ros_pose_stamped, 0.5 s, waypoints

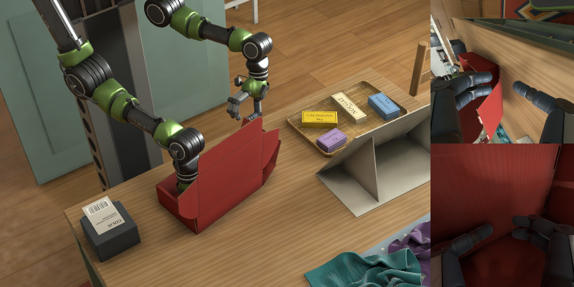R 549 -17 16, 11 51 -85, -10 86 50, 29, tips 0 -23 130, 12 23 130, -12 22 130. L 367 201 71, 23 -74 -63, 6 66 -75, 31, tips 0 25 129, 12 -23 131, -12 -23 131. Base. Camera 1532 -592 1293, -63 38 -68, 57 82 -7
right_pose: {position: {x: 0.5490, y: -0.0170, z: 0.0156}, orientation: {x: -0.036, y: 0.962, z: 0.263, w: 0.065}}
right_gripper: {position: 0.0285}
right_thumb: {thumb_x: 0.0000, thumb_y: -0.0233, thumb_z: 0.1296}
right_index: {index_x: 0.0115, index_y: 0.0226, index_z: 0.1304}
right_middle: {middle_x: -0.0115, middle_y: 0.0220, middle_z: 0.1303}
left_pose: {position: {x: 0.3672, y: 0.2005, z: 0.0710}, orientation: {x: -0.019, y: 0.904, z: -0.410, w: 0.120}}
left_gripper: {position: 0.0310}
left_thumb: {thumb_x: 0.0000, thumb_y: 0.0249, thumb_z: 0.1292}
left_index: {index_x: 0.0115, index_y: -0.0233, index_z: 0.1308}
left_middle: {middle_x: -0.0115, middle_y: -0.0231, middle_z: 0.1307}
base: {forward: 0.0000, left: 0.0000, turn_left: 0.000}

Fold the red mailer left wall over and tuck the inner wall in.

right_pose: {position: {x: 0.5461, y: -0.0153, z: 0.0064}, orientation: {x: -0.035, y: 0.961, z: 0.268, w: 0.062}}
right_gripper: {position: 0.0411}
right_thumb: {thumb_x: 0.0000, thumb_y: -0.0357, thumb_z: 0.1354}
right_index: {index_x: 0.0115, index_y: 0.0228, index_z: 0.1305}
right_middle: {middle_x: -0.0115, middle_y: 0.0219, middle_z: 0.1303}
left_pose: {position: {x: 0.4558, y: 0.1897, z: 0.0719}, orientation: {x: -0.003, y: 0.888, z: -0.437, w: 0.144}}
left_gripper: {position: 0.0379}
left_thumb: {thumb_x: 0.0000, thumb_y: 0.0282, thumb_z: 0.1292}
left_index: {index_x: 0.0115, index_y: -0.0272, index_z: 0.1308}
left_middle: {middle_x: -0.0115, middle_y: -0.0263, middle_z: 0.1308}
base: {forward: 0.0000, left: 0.0001, turn_left: 0.000}
